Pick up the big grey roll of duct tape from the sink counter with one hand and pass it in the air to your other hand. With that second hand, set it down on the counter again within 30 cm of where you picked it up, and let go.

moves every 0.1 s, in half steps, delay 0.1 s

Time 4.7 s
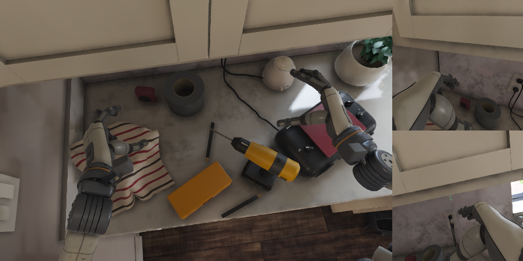C569 R550634321426551543526462589096t515488623i521606624m504606625r487607622l472604602e641643264 L460636306539572557563524427082t515502624i524405626m506404625r490460566l479461560e433650213

R482528519513480499500 L525558563500526522500
R485526518513480499500 L526558561502526522500
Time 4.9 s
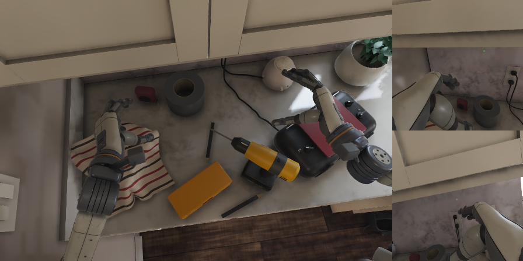C569 R547637323423549540519458589096t515488623i521606624m504606625r487607622l472604602e642645263 L463642313538576553552529420082t515502624i524405626m506404625r490460566l479461560e434652217

R485526518514480497500 L525556559504526523500
R485524518512480496500 L526558557504528523500
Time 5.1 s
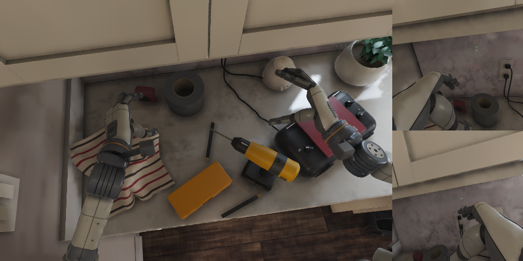C569 R545641325419548535510452587096t515488623i521606624m504606625r487607622l472604602e643648263 L467650322536580549539535415082t515502624i524405626m506404625r490460566l479461560e436656224

R487522517513480494500 L524558554503526525500e517516534
R490520515513480494500 L525558552505526526500e518514532
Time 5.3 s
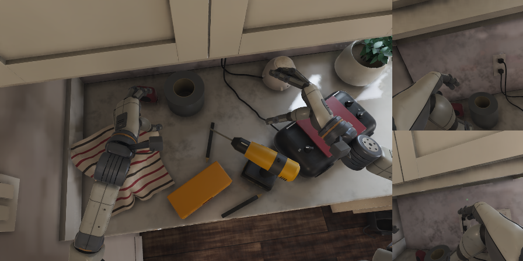C569 R544643326418547532504449586096t515488623i521606624m504606625r487607622l472604602e643649263 L469655326535581547529538412082t515502624i524405626m506404625r490460566l479461560e437657226

R490518515513480494500 L524556550508526524500
R487520517511480493500 L524556550508526524500
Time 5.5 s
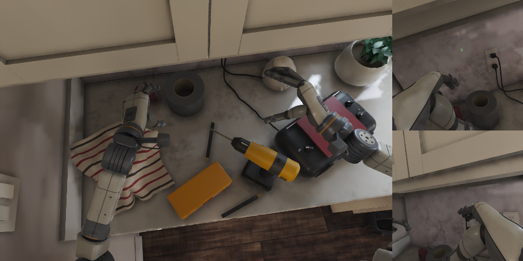C569 R542645328417548528497445583096t515488623i521606624m504606625r487607622l472604602e642649264 L471661332531584545516542411082t515502624i524405626m506404625r490460566l479461560e439658230

R488518515511482493500 L524556550507524526500
R491514514512482492500 L525564552508524524500
